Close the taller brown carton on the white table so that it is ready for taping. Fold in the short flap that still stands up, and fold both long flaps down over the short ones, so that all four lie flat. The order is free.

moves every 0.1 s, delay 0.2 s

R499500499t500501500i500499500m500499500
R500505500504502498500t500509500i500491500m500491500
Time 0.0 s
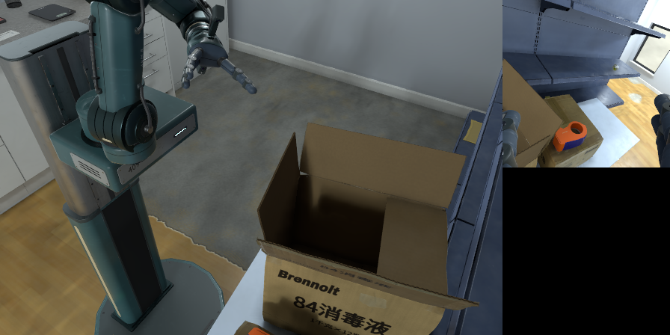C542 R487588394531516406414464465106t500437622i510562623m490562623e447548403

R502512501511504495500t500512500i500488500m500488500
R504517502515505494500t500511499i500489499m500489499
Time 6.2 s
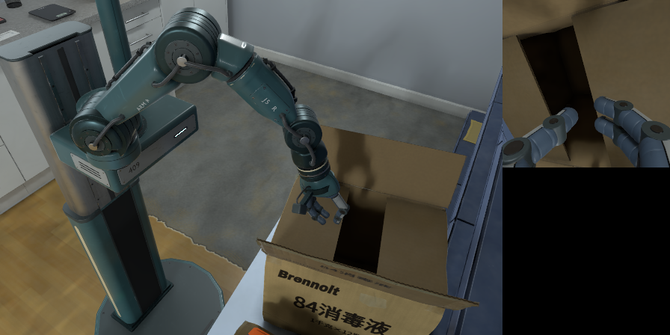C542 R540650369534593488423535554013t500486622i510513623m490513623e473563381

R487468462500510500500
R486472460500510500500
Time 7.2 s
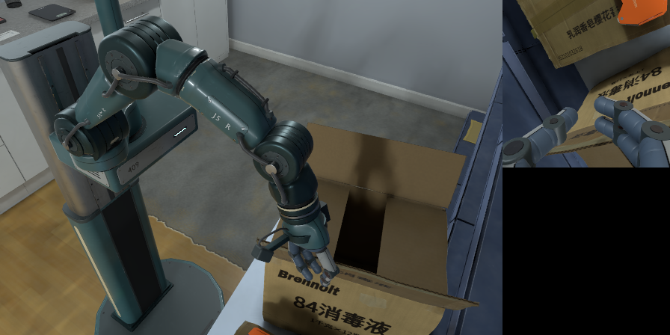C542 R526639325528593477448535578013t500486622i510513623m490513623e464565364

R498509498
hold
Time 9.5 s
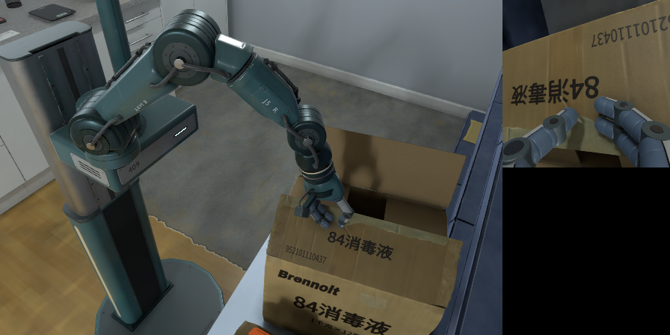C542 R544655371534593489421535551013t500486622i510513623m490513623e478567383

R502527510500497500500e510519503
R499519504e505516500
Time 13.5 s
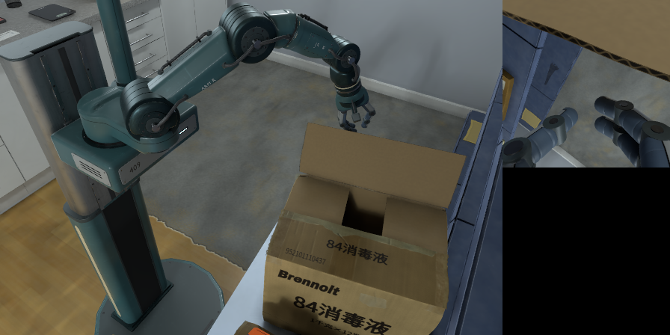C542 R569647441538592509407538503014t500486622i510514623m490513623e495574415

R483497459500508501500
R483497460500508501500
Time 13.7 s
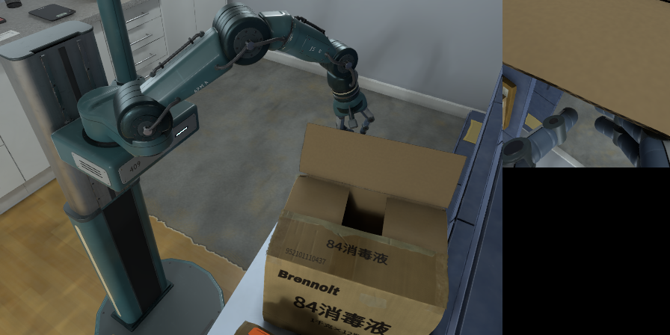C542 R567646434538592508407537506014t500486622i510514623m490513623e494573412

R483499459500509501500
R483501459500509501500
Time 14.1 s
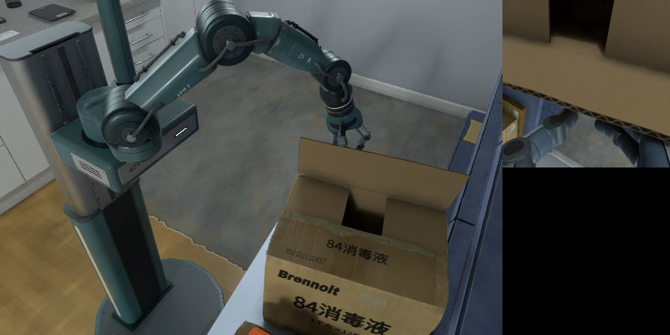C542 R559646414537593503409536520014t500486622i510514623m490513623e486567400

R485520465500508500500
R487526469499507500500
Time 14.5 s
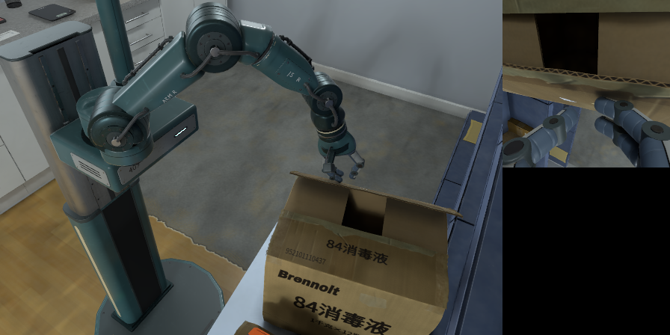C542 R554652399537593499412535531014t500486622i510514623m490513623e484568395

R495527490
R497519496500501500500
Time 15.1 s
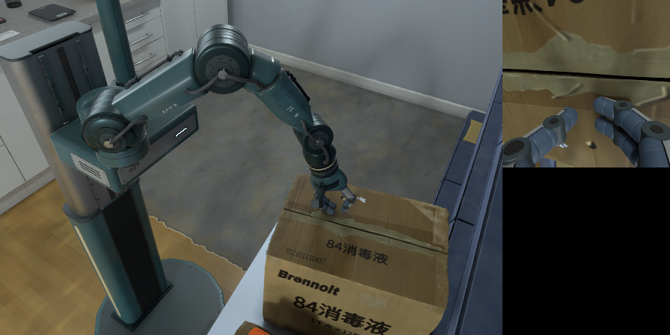C542 R551667391536593496414535536013t500486622i510512622m490513623e488575391

R499497500t500496500i500507501m500504500
R498485500t500487500i500518501m500513500
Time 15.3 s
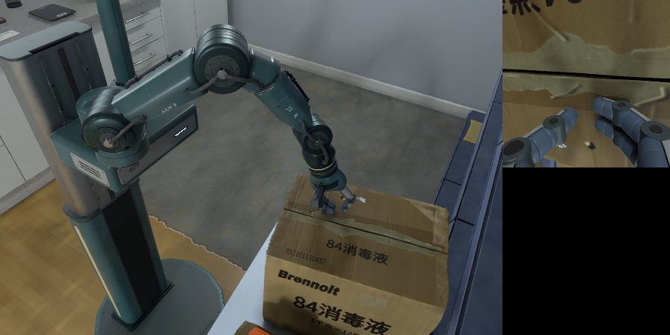C542 R550667391536593496414535536013t500486622i510511622m490513623e488575391

R497470500t500480500i500526500m500520500
R493457501t500475500i500526500m500525500
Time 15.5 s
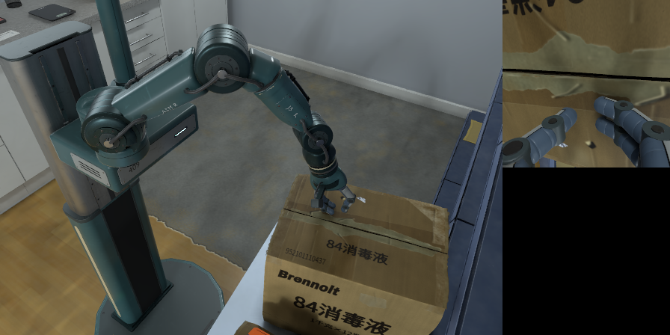C542 R550666391536593496414535536017t500484622i510515623m490515623e488575391

R488450501t500473500i500525500m500527500
R482449502500500501500t500472499i500525499m500528499
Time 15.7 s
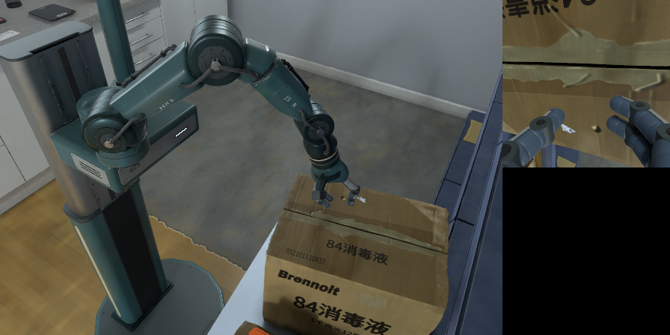C542 R550656391536593496414535536052t500467623i510535624m490531624e483568391

R477451503t500478499i500521499m500523499
R471455503500500501500
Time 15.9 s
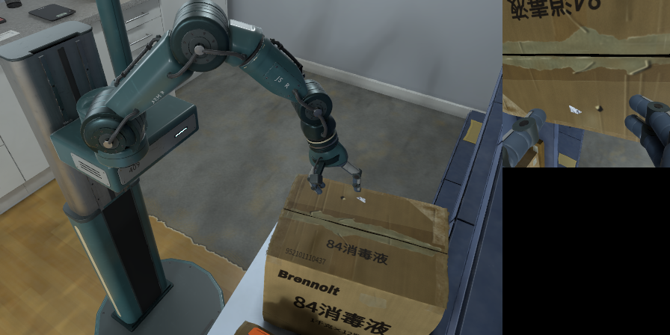C542 R546645392536593496414535536085t500450623i510550624m490548624e476562391

R468460503500500502500
R471469503
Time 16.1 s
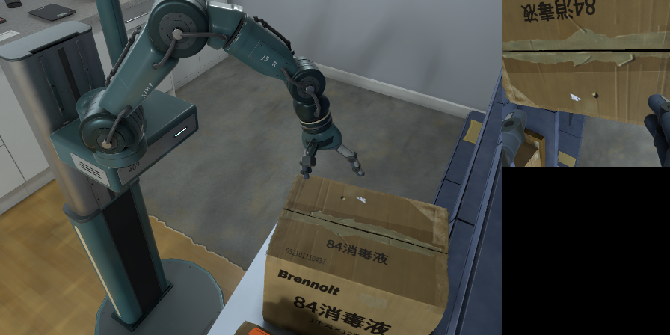C542 R542637392535593495414535536106t500440622i510560623m490559623e472559391

R477480503
R487490501501500501500
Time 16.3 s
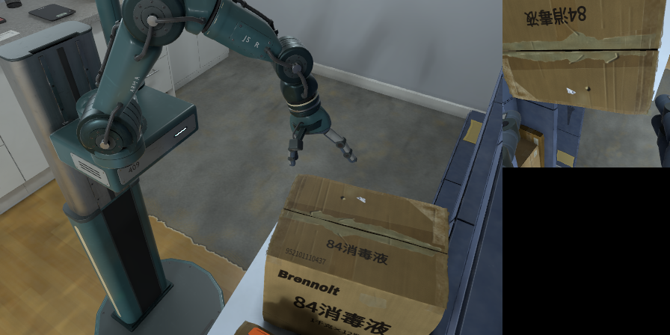C542 R535629393534594495413534536106t500437622i510563623m490563623e464554391

R495497500
hold
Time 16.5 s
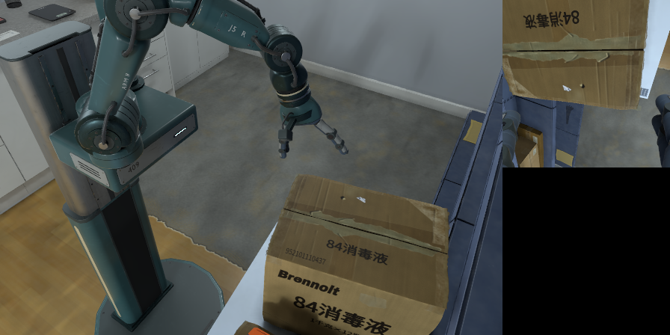C542 R531625393534594496413533536106t500437622i510563623m490563623e458551390

hold
hold
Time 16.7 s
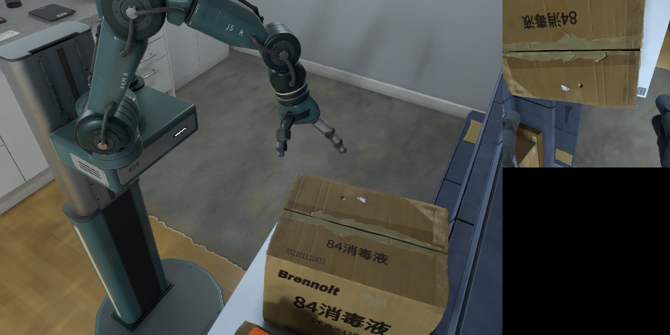C542 R531625393534594496413533537106t500437622i510563623m490563623e458551390

hold
hold
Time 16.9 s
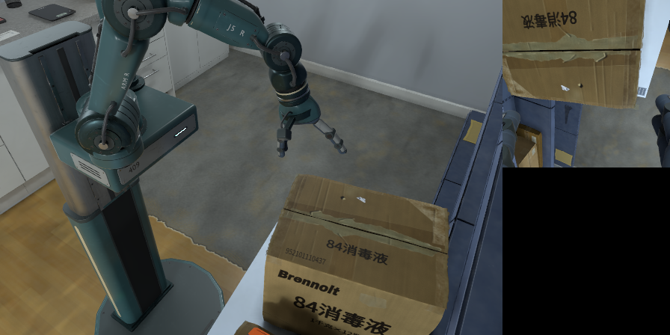C542 R531625394533594496413532537106t500437622i510563623m490563623e458551390

hold
hold
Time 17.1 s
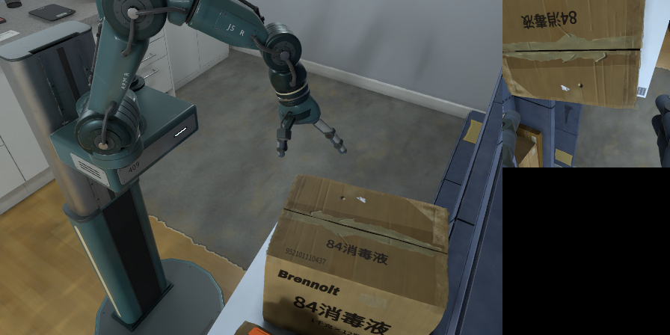C542 R531625394533594496413532537106t500437622i510563623m490563623e458551390

hold
hold
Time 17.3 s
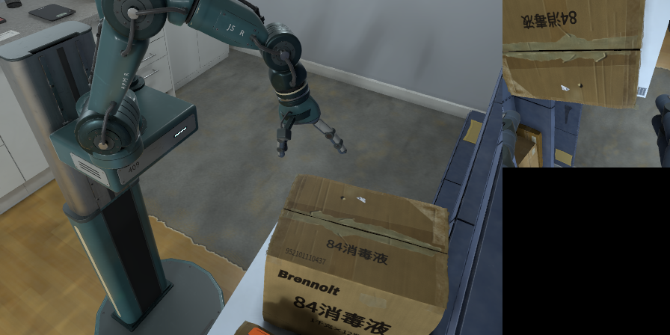C542 R531625394533594496413532537106t500437622i510563623m490563623e458551390

hold
hold
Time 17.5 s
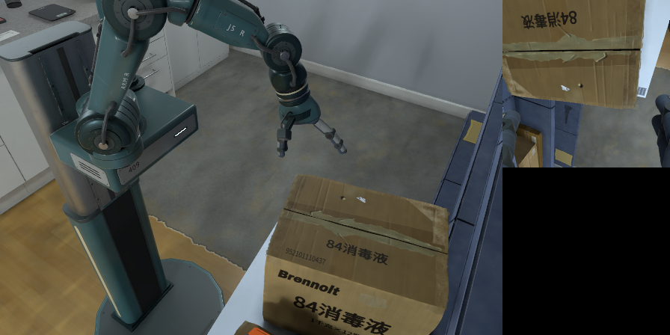C542 R531625394533594496413532537106t500437622i510563623m490563623e458551390

done
